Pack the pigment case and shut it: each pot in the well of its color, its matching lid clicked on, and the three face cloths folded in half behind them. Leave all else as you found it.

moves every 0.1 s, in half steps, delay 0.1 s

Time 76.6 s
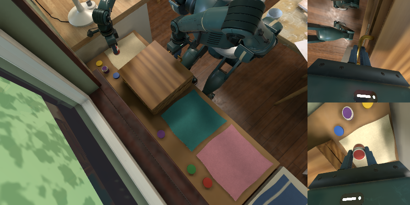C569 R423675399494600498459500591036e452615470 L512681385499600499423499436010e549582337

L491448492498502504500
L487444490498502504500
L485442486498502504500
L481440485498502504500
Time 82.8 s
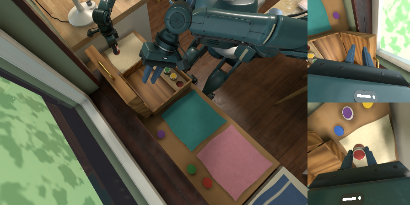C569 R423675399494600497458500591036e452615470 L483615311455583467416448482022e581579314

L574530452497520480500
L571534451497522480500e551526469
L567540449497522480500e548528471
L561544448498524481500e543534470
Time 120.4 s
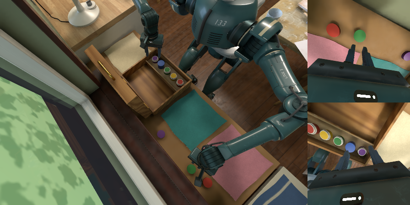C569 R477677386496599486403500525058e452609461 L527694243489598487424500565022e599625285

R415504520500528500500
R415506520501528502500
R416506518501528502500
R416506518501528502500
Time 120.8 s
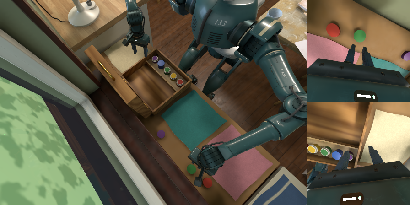C569 R459678391494599487411500545058e453614471 L527694244489598487424500565022e599625285

R415506520500528500500e503510520
R415506520500528500500e502506513
R415504520501528502500
R415506520501528502500
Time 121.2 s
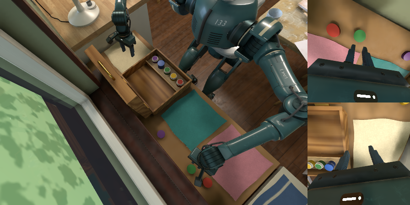C569 R440679395492599489422500563058e453616475 L527694243489598487424500565022e599625285

R415508520500528503500
R416508518500528503500
R416510518500530500500
R416514516500530500500
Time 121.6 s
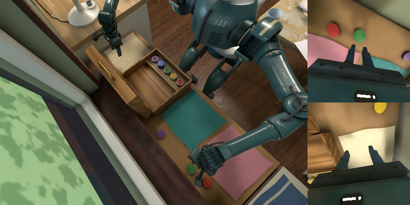C569 R422681400489599491437500578058e452619475 L527694244489598487424500565022e599625285

R418520512501524502500e492500473
R422528506500516503500
R426538501498508501500
R430546498
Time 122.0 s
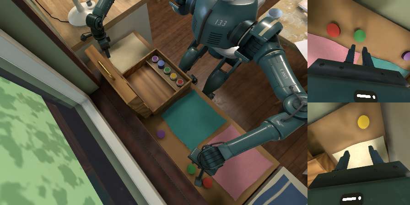C569 R404686402488599493451500587058e450620469 L527694243489598487424500565022e599625285

R440550493
R447548490
R458540491
R470530493
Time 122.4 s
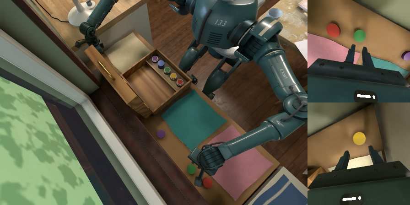C569 R391696401489599493451500587058e447626460 L527694243489598487424500565022e599625285

R485516496
R494506499
hold
hold
R496510498
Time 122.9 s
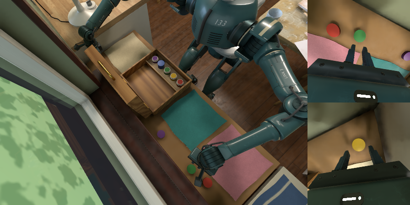C569 R388699401488599493451500587058e447629456 L527694243489598487424500565022e599625285

R492520496
R491524494
R489522496
R491520494
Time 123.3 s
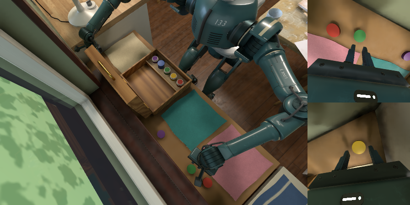C569 R387703400488599493451500587058e446631454 L527694243489598487424500565022e599625285

R492518496
R496510498
hold
hold
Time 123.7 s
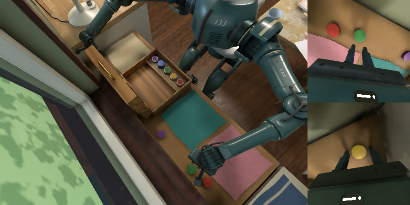C569 R385706399488599493451500587058e446634451 L527694243489598487424500565022e599625285

hold
R498500501500500500475
hold
hold
hold
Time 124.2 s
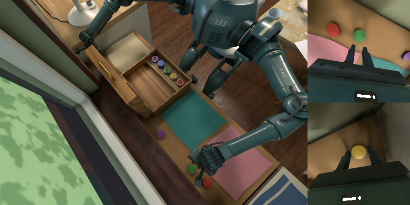C569 R385706399488599493451500587046e446634451 L527694243489598487424500565022e599625285

hold
hold
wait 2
R507478500
R513456500
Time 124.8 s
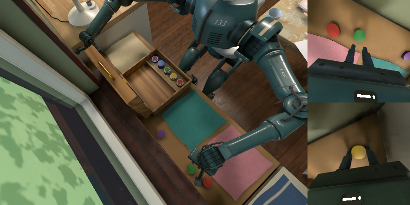C569 R385706399488599493451500587042e446634451 L527694243489598487424500565022e599625285

R517448502
R524454502
R536458501500496500500e506466528
R550462500502490499500
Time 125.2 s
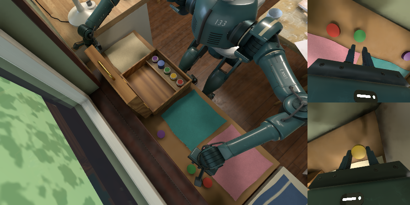C569 R390696400488599493450500587042e447628456 L527694243489598487424500565022e599625285

R566468498502486499500
R576472498500484500500
R580472497500484500500
R582472496500484497500
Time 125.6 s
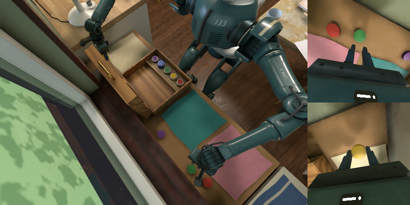C569 R404688399488599492441500581042e449622465 L527694243489598487424500565022e599625285

R582472496500484497500
R582472496499484498500
R582474496500484500500
R582476493502482499500
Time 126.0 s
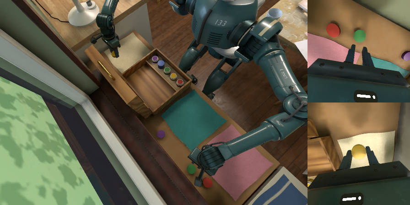C569 R422682398489599490432500573042e452619473 L527694243489598487424500565022e599625285

R583478487500482497500e506482505
R582482483500482497500
R583486477500480500500
R582492473500478500500
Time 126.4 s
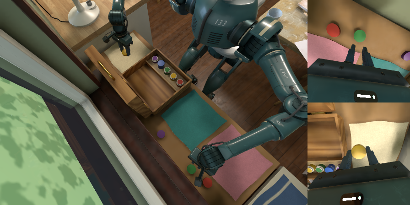C569 R440678395491599489423500563042e453616475 L527694243489598487424500565022e599625285

R580494467499478498500
R579498465500480497500e498478461
R579498462500478497500
R578498461500478500500
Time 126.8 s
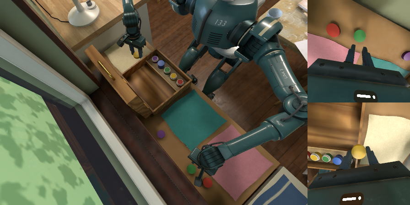C569 R458677387493599488413500550042e452613468 L527694243489598487424500565022e599625285

R577500462500478500500
R577500462499478498500
R578500461499478498500e504478436
R578500461499480498500e510476430
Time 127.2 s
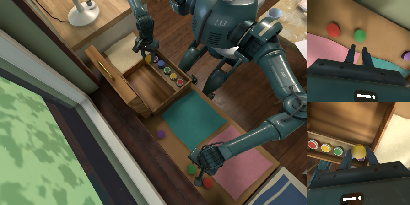C569 R475677379495599487406500535042e452609456 L527694243489598487424500565022e599625285

R578500461500480500500e511480429
R577502462500478500500e514486429
R577502462499478498500e518488428
R575508463499478498500
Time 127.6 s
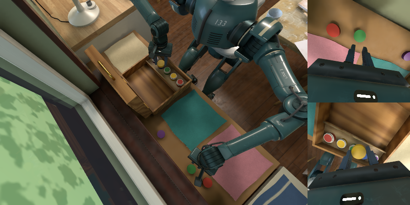C569 R492677370497599487402499519042e455604440 L527694243489598487424500565022e599625285

R565522466500484500500
R549536473500492500500
R534540479
R520534487
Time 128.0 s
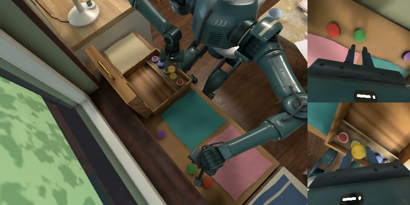C569 R505683363498599487400500510042e459604425 L527694243489598487424500565022e599625285

R510520493
hold
hold
hold
hold
